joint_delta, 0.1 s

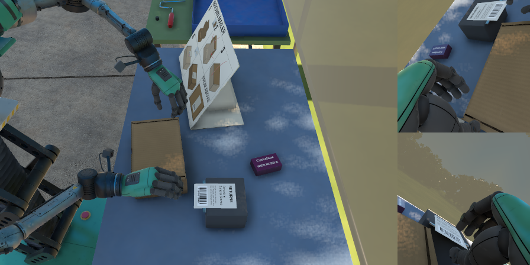R joints 63 32 -98 95 -39 -60 113, 587 -17 100, 75 16 -64, 63 12 77, 24, tips 15 27 125, 21 67 125, 4 67 125, -12 67 122, -28 69 109. L joints 60 69 -65 110 70 -49 19, 504 229 139, -1 -9 -100, -91 41 -3, 42, tips 15 -18 125, 21 -76 126, 4 -76 125, -12 -77 122, -28 -79 109. Torso joints 310. Base. Camera 746 -468 876, -13 64 -76, 98 20 0

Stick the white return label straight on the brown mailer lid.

R495479505446486527523501t500500500i500500500m500500500r500500500l500500500 L501517503490561506378502t500502500i500500500m500499500r500500500l500500500 B500500500
